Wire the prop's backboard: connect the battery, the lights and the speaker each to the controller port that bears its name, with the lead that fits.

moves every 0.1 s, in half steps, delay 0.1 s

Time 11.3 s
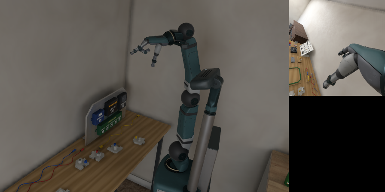C525 R508588543455588483416452476072t515488623i516606624m506544574e576644569

R500458500e498458499
R498462499e510460503
R500470500e532460510
R502480501e530470510
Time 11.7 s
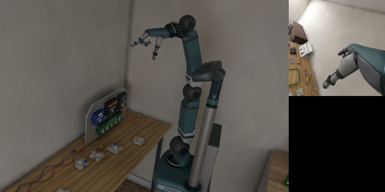C525 R508580543455588483415452476072t515488623i516606624m506544574e577635570

R502490501e513486504
hold
hold
hold
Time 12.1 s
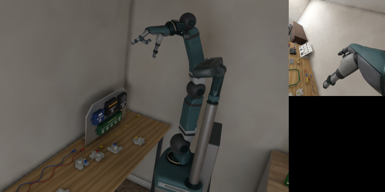C525 R508578543455588483416452476072t515488623i516606624m506544574e581631571

hold
R478506489502496501500t500502501i500498501
R452514472506492500500t500512501i500489501
R426522457509490499500i500488501
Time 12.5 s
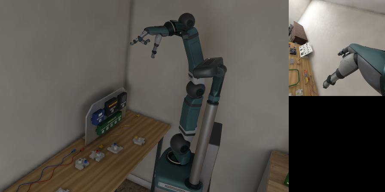C525 R505579541455588483416452474070t515489623i516604624m506544574e580631571

R411530444513486500500t500512501i500488498
R413548432518480502500t500507499i499488489
R425568425525474502500t500504498i500486483
R451588423528468503500t500506493i501489486
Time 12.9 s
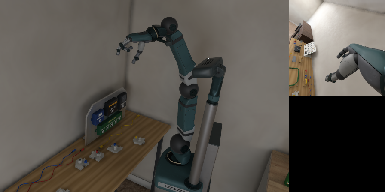C525 R487587529457590488420456459045t515503625i515584618m506544574e571631568

R473604420530464503500t501511485i502490493
R484616419530462505500t500510484i501490498
R487620416530462505500t500510488i500495499
R488624414530462505500t501510495i501496500
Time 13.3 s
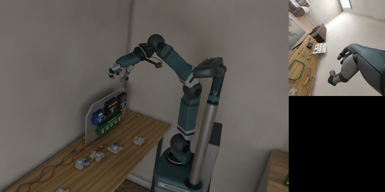C525 R480610513456590498435467431026t516515609i517570608m506544574e576631570

R490626413528464505500t501508499i500499500
R498628415525464506500t500503499i501492498m500500499
R507630420525464508500t500499500i500499500m500500499
R516632423525464508500t501502500m500500501
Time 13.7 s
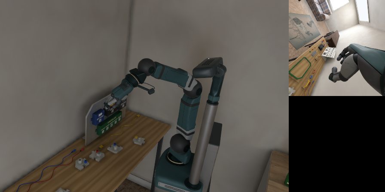C525 R478637496452588505457481412016t517523606i518565607m506543574e576631571

R523634428523464507500t501507498i501496498m500500499
R534636435523464507500t501515495i502487494m500500497
R542636442522464509500t500501500i500502501m500500501
R551634451522462509500i499507503m500500502
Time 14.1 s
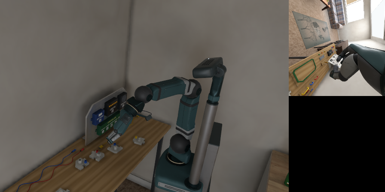C525 R482665482445584507483497402003t518533604i519558604m506543572e575631570

R558634458522462509500
R565634466522462509500
R571634475520462509500
R576628487520462511500t500499500
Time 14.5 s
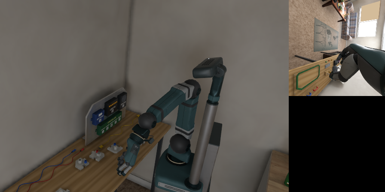C525 R493694474438578504510513401013t517527606i517567608m506543574e574631569

R579624496520462511500
R577610504516466509500
R567592507515470507500
R552570508511476506500
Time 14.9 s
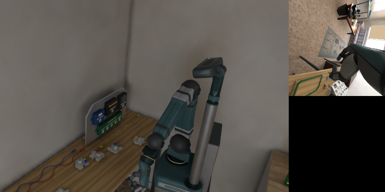C525 R508719474431573497533527410014t517526606i517567608m506543574e573631568

R538550506507482504500
R522526503
R511508499
hold
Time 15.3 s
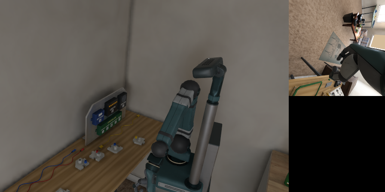C525 R515728475430571493542532415014t517526606i517567608m506543574e572631566

hold
hold
B504500500
B508500500
B508500500
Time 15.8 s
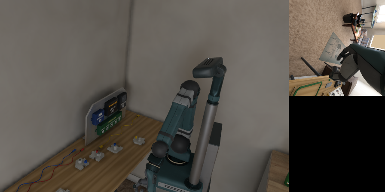C525 R515728475430571493542532415014t517526606i517567608m506543574e572631566

B504500498
B500500494
B499500488
B500500481
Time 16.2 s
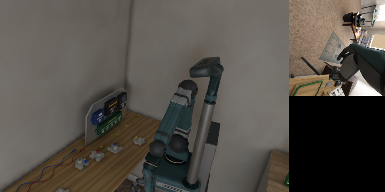C525 R512728476430571493541532415014t517526606i517567608m506543574e570631567

B500500474
R497500501 B500500468
B500500462
B500500457
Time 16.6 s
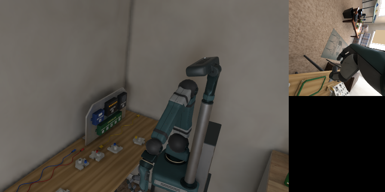C525 R506728481430571498535532412014t517526606i517567608m506543574e570631568

B500500451
B500500446
B500500441
R499500502 B500500437
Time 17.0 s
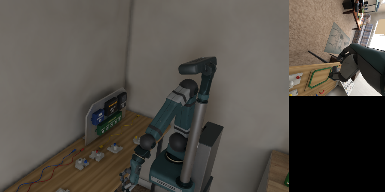C525 R495728494430571508522532408014t517526606i517567608m506543574e571631570

B500500433
B500500429
B500500425
B500500422
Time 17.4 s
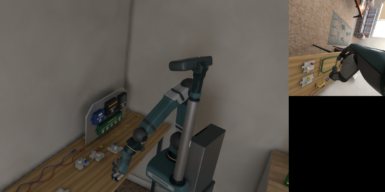C525 R482728513433571522504532405014t517526606i517567608m506543574e572631573

B500500420
B500500418
B500500415
B500500413
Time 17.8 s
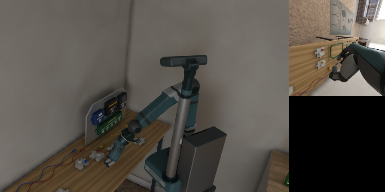C525 R473728539440571537481532407014t517526606i517567608m506543574e575631576

B500500413
B500500413
B500500413
B500500413
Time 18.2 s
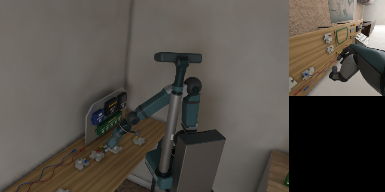C525 R470728568452571551458532415014t517526606i517567608m506543574e578631579

R501500503 B500500415
B500500417
B500500418
B500500420
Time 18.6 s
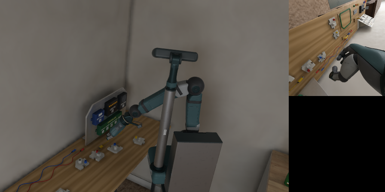C525 R475728597466571562438532428014t517526606i517567608m506543574e582631580

B500500423
B500500428
B500500431
B500500435
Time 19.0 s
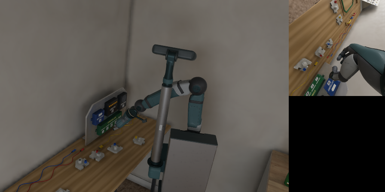C525 R485728622481571568423532444014t517526606i517567608m506543574e585631581

R500500500 B500500439
B500500444
B500500449
B500500455
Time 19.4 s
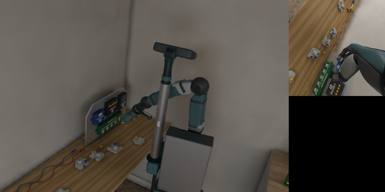C525 R497728639494571570415532459014t517526606i517567608m506543574e588631581

R500498500 B500500461
B500500466
R500500500 B500500472
B500500478
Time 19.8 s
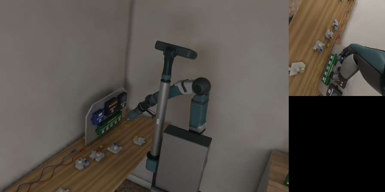C525 R507728649502571570410532470014t517526606i517567608m506543574e590631580

B500500485
R499500497 B500500491
B498500497
B489500500
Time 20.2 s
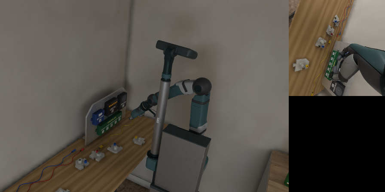C525 R511728653506571570409532474014t517526606i517567608m506543574e591631580

B474500500
R499498496501500498500 B459500500
R497498495 B448500500
B444500500
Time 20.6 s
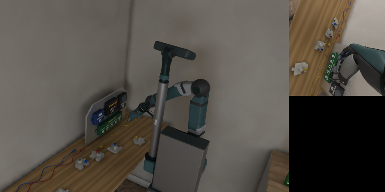C525 R507728645506571570409532474014t517526606i517567608m506543574e586631571

B446500500
B454500500
B465500500
B482500500
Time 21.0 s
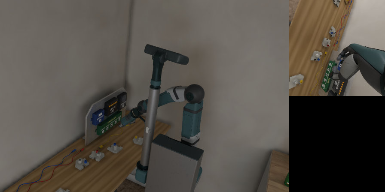C525 R495728625506571570409533474014t517526606i517567608m506543574e575631552

hold
hold
hold
hold
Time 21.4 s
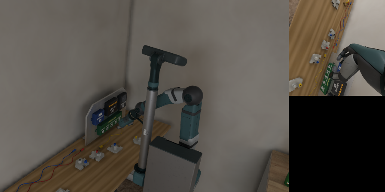C525 R494728621506571570409533474014t517526606i517567608m506543574e573631548

hold
hold
R490518511497506503500t499496500i499504500
R476536522492514506500
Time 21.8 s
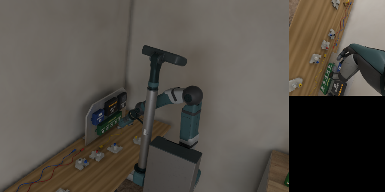C525 R494728621506571570409533474014t517526606i517567608m506543574e573631548

R462554534486522510500
R453566542484526512500
R449578547482530515500
R444584549482532517500
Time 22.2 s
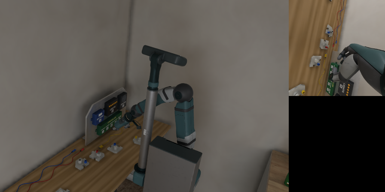C525 R487739627511578562404525485020t517523606i517571608m506543574e560633558

R444586551480534517500
R444586551480534517500
R444586551482534517500
R444588551482534517500
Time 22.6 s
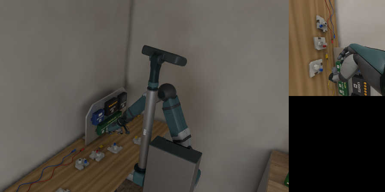C525 R475757638515587546401513507020t517523606i517571608m506543574e542643574

R444588551482534517500
R444584549482532517500
R449578547484530516500
R455570542485528514500
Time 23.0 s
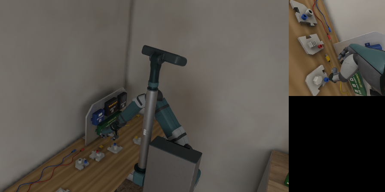C525 R464776648514594530405505530020t517523606i517571608m506543574e529658588

R464556533488522511500
R474538523493514508500
R486520512498508506500
hold
